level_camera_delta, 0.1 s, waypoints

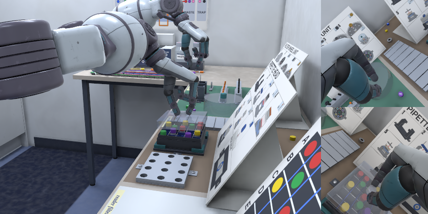R 69 296 915, 6 100 -7, 100 -7 -2, 5, tips 22 41 153, 24 77 155, 9 55 79. L 135 207 1244, -1 100 0, -87 -1 49, 1, tips 21 -42 153, 24 -73 155, 9 -55 93. Camera 407, 0 30 95, 100 0 0

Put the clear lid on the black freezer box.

R497504499501499501495t501508498i501491498m500500500 L500500499500501500501t500500500i500500500m500500499
